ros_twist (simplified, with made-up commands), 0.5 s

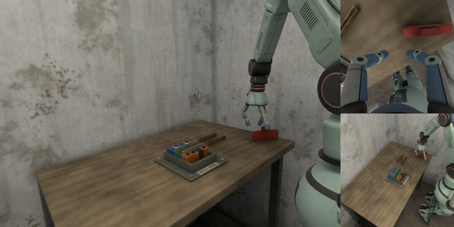R 349 -226 107, 2 1 -100, -92 -39 -2, 99, tips 0 -30 147, 26 15 147, -97 56 127. Base. Camera -130 624 397, 77 -59 -24, -62 -78 -6

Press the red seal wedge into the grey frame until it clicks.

twist: {linear: {x: -0.020, y: -0.147, z: 0.000}, angular: {x: 0.02, y: 0.05, z: -1.68}}
gripper: {position: 0.099}
thumb: {thumb_x: 0.000, thumb_y: 0.000, thumb_z: 0.000}
index: {index_x: 0.000, index_y: 0.000, index_z: 0.000}
middle: {middle_x: 0.000, middle_y: 0.000, middle_z: 0.000}
cmd_vel: {linear: {x: 0.000, y: 0.000}, angular: {z: 0.000}}
